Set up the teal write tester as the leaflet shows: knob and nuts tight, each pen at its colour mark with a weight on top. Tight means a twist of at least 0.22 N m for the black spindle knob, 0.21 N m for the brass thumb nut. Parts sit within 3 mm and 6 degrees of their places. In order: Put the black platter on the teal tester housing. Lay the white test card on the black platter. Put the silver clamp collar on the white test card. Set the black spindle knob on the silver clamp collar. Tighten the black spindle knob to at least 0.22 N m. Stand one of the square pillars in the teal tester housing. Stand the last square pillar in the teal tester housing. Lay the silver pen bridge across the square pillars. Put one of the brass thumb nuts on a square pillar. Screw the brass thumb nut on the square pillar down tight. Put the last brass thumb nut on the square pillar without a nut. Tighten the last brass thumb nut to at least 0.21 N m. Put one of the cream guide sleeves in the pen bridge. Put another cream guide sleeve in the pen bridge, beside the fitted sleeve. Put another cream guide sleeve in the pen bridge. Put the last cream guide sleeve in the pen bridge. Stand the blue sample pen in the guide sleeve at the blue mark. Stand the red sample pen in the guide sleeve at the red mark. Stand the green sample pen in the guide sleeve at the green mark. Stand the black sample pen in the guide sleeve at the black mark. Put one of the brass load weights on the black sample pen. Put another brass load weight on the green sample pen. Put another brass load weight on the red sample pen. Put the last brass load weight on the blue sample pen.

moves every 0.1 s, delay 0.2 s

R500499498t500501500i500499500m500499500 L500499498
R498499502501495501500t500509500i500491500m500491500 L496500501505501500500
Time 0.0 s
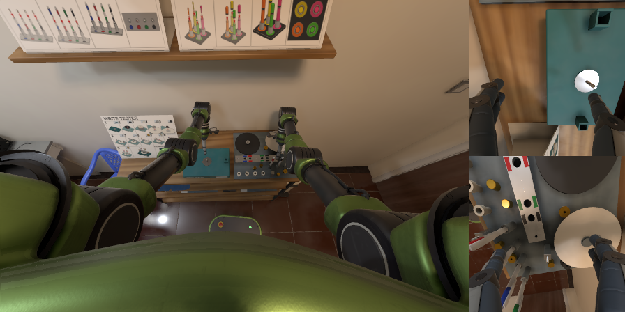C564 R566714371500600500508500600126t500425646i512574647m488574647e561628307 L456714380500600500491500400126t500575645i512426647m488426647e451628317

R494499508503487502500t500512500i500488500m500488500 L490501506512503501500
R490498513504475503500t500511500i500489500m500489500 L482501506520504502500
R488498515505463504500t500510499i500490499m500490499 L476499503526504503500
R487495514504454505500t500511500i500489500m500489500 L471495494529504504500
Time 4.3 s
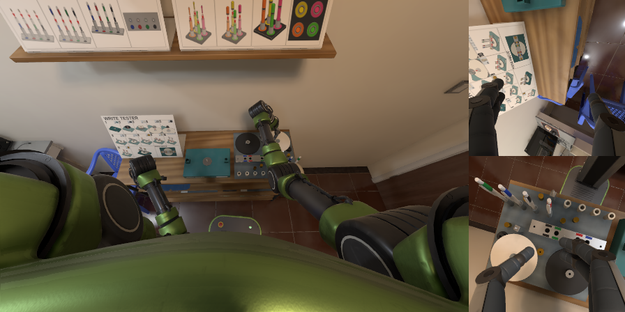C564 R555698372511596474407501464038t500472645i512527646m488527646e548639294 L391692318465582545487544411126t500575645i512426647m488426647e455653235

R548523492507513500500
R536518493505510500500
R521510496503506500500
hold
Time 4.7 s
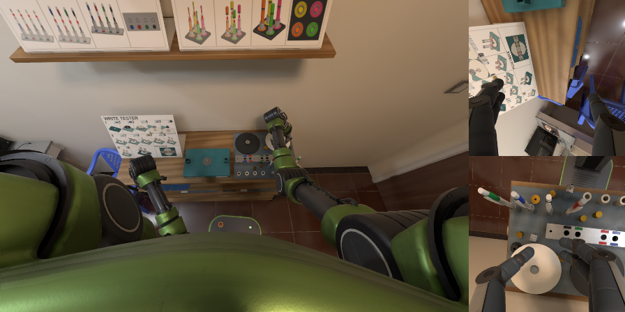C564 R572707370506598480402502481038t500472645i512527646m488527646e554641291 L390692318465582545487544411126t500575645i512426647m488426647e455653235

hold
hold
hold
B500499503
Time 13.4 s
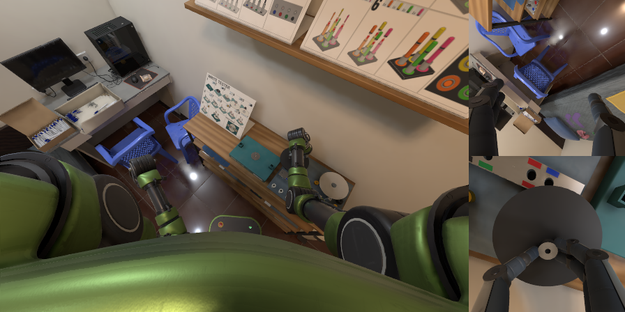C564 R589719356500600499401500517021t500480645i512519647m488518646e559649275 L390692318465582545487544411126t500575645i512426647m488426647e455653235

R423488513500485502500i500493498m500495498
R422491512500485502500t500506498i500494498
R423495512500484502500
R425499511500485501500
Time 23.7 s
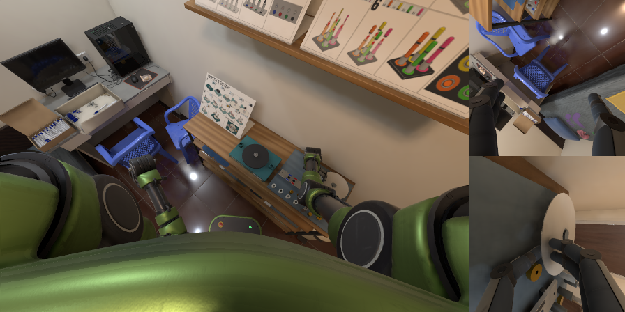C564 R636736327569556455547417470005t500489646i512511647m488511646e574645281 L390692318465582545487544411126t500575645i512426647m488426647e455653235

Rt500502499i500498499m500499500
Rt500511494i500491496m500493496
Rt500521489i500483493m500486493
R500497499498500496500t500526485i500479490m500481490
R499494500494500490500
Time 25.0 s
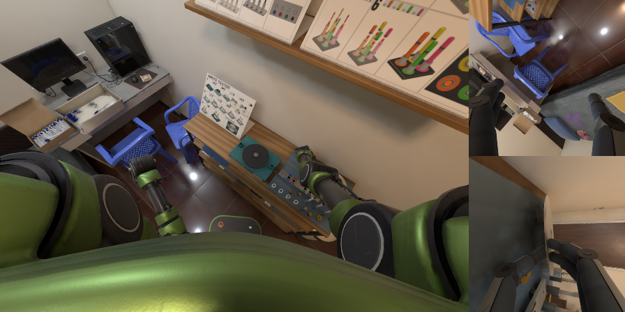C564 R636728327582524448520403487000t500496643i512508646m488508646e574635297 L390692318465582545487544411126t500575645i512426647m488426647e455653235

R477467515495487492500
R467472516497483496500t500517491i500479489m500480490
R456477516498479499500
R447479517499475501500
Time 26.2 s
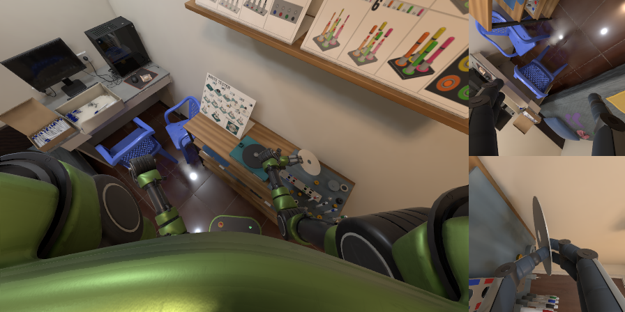C564 R587708346597516519516401504000t500496643i512508646m488508646e552654255 L391692318465582545487544411126t500575645i512426647m488426647e455653235

R416499510500473503500
R415500510499473502500
R416500509499474502500
R417500509499474502500
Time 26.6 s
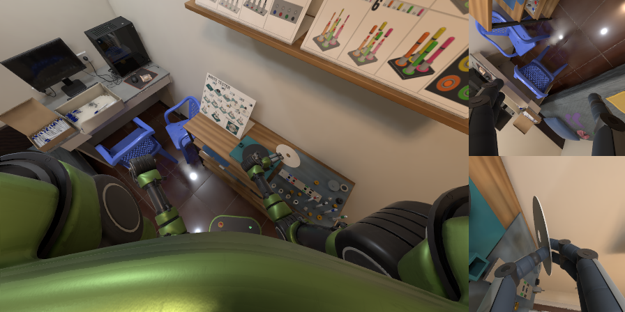C564 R556707351584519551516402510000t500496643i512508646m488508646e551655251 L391692318465582545487544411126t500575645i512426647m488426647e455653235

R427499508499477502500
R442499506499481501500
R463499503499488501500
R481499501
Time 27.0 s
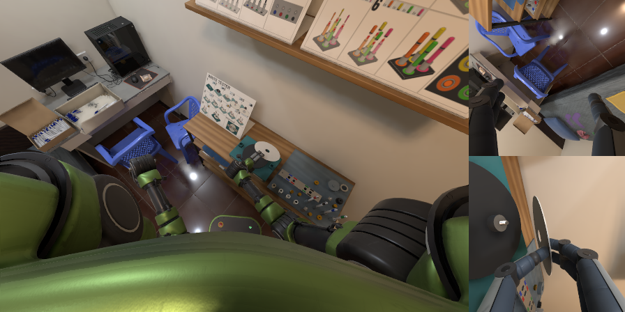C564 R531708355567521571514402516000t500496643i512508646m488508646e547654253 L391692318465582545487544411126t500575645i512426647m488426647e455653235

hold
Rt500515493i500478488m500479489
R500500499
hold
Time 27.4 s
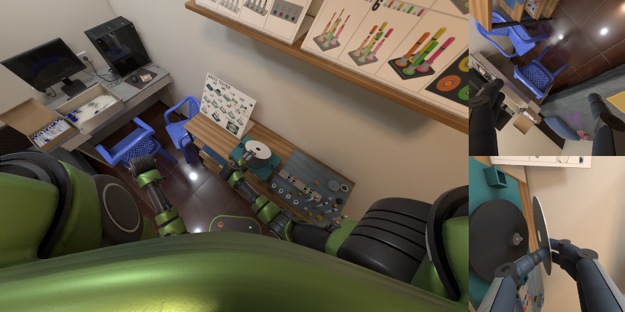C564 R526708355563522574514402517000t500496643i512508646m488508646e546654254 L391692318465582545487544411126t500575645i512426647m488426647e455653235

hold
hold
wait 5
R501507498m500479488
R502515496500500501500
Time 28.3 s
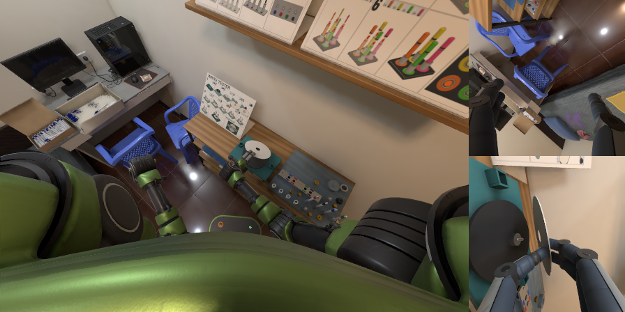C564 R525708355563522574514402517000t500495643i512507646m488508646e546654253 L391692318465582545487544411126t500575645i512426647m488426647e455653235

R501520494498500502500
R499521493497500504500
R497521493494500505500
R496521493493500507500
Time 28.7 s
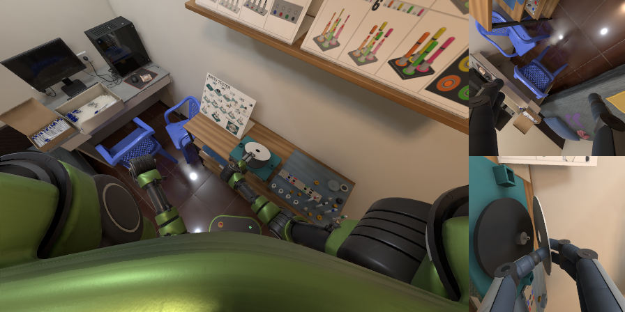C564 R525714354563525574517403519000t500495643i512507646m488508646e546654254 L391692318465582545487544411126t500575645i512426647m488426647e455653235

R496521493491500508500
R496520494491500509500
R497519495491499508500
R498516496492500507500
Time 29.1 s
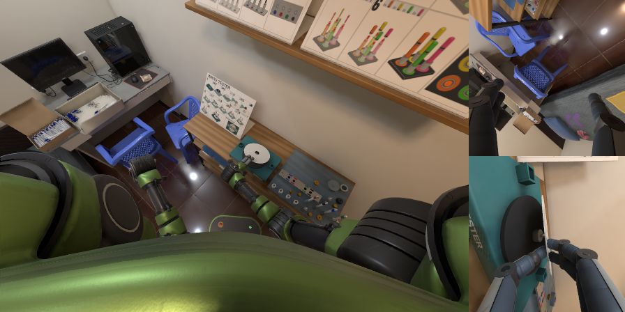C564 R524722352560538571525407528000t500494644i512507646m488507646e545654255 L391692318465582545487544411126t500575645i512426647m488426647e455653235

R498511496494500505500
R498506496
R498504497
R499503498t500514493i500484491m500485492
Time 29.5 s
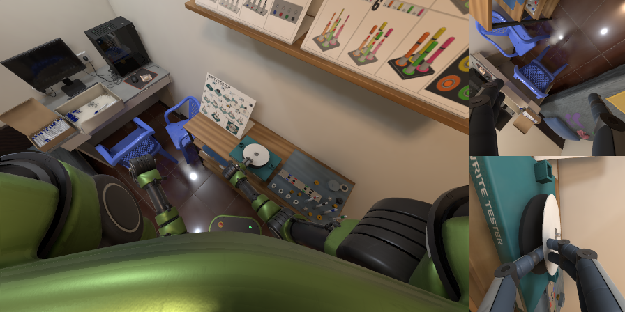C564 R523726351558545568529411534000t500493645i512507646m488507645e545654255 L391692318465582545487544411126t500575645i512426647m488426647e455653235

Rt500505498i500494498m500495498
R500501499500501500500t500499500i500501500m500501500
Rt500498500i500502500m500502500
Rt500498500i500503500m500504500
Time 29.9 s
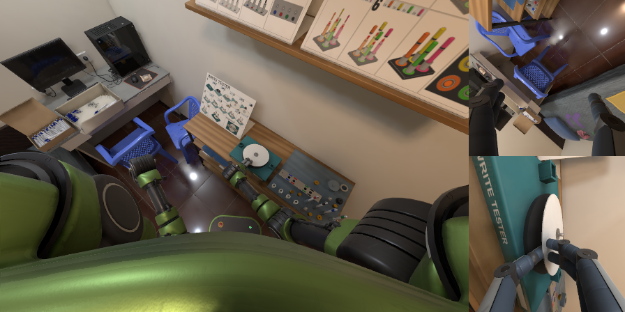C564 R523727351558545568530411534000t500492645i512507646m488508645e545654256 L391692318465582545487544411126t500575645i512426647m488426647e455653235

Ri500503500
Rt500499499m500502500
Ri500501500m500499500
hold
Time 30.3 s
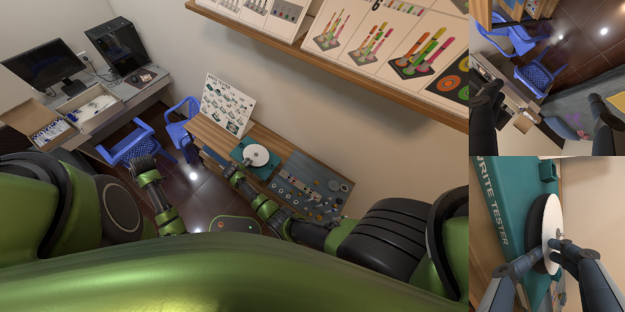C564 R523727351558545568530411534005t500489645i512511646m488511645e545654256 L391692318465582545487544411126t500575645i512426647m488426647e455653235

hold
R497499494
R493497489500499500500
R488493484
R486487481
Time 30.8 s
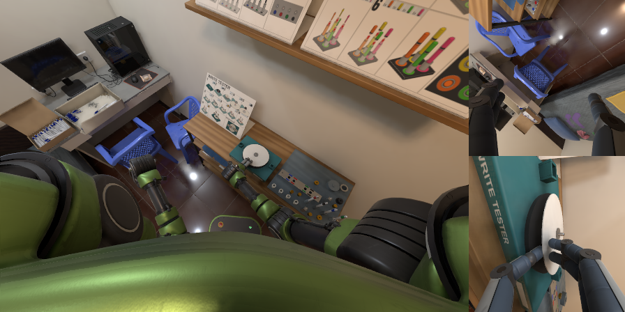C564 R521726349558545568529411534004t500489644i512511646m488510645e545654255 L391692318465582545487544411126t500575645i512426647m488426647e455653235

R487477480500502501500
R494469480500505502500t500495501i500504500m500505501
R512470483499514505500t500486501i500513500m500514501
R534477486497524509500t500478501i500521500m500522501
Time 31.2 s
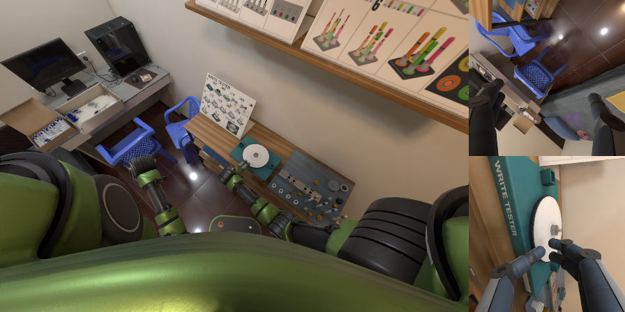C564 R518719343559546566532411533008t500487645i512512646m488511646e547654252 L391692318465582545487544411126t500575645i512426647m488426647e455653235

R556486489496534512500t500477500i500523500m500523500
R571491491496541515500i500516500
R580496491497544516500m500509500
R583498492498545517500
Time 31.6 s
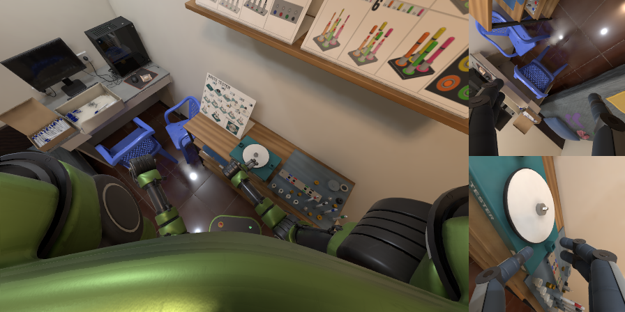C564 R536714339572558538555419520054t500463645i512535646m488535646e551655249 L391692318465582545487544411126t500575645i512426647m488426647e455653235

R585500492500545516500
R585501491502545516500
R586501491504545515500
R586501491505545515500
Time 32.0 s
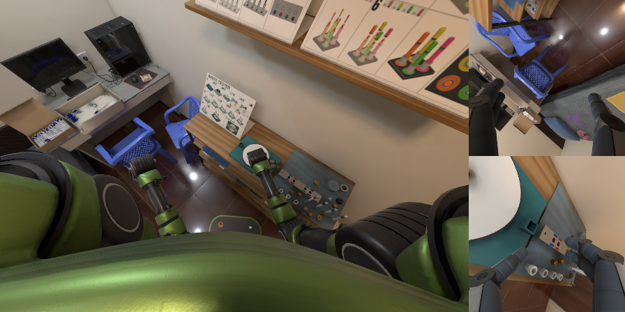C564 R564715335568573500572432486058t500462645i512536646m488536647e554655248 L391692318465582545487544411126t500575645i512426647m488426647e455653235

R586501491507545515500
R587501490509544514500
R587501490511544512500
R587502489512544511500
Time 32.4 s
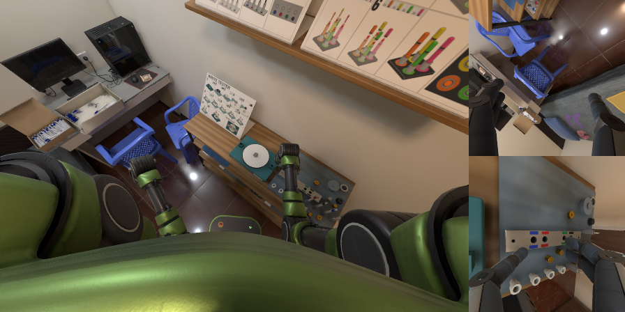C564 R592716332547585475565448445058t500462645i512536646m488536647e557655251 L390692318465582545487544411126t500575645i512426647m488426647e455653235

R587503487513544510500
R587505485514544509500
R586508482515543507500
R584511479516543505500
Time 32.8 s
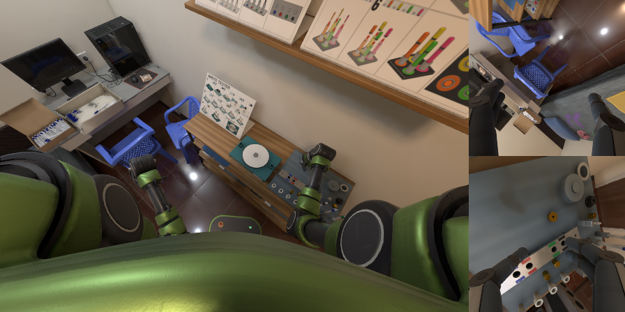C564 R617717328524592470538463415058t500462645i512536646m488536647e564654257 L390692318465582545487544411126t500575645i512426647m488426647e455653235

R582515476517542504500
R581517474517542502500
R580519473517542501500
R576520474517541500500
